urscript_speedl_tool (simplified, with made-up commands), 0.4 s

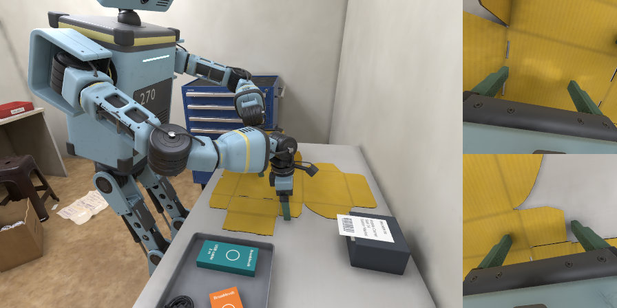R 157 502 653, 15 99 2, -23 5 -97, 110. L 102 477 863, 20 98 -4, -23 1 -97, 110. Base. Camera 518, -2 44 90, 100 5 0

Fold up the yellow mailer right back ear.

right: speedl(in_tool([0.000, 0.000, 0.000, 0.00, 0.00, 0.00]), a=5)
right: rq_move(0)
left: speedl(in_tool([-0.015, 0.002, 0.071, -0.02, 0.01, 0.01]), a=5)
left: rq_move(0)
set_base([0.000, 0.000, 0.000])
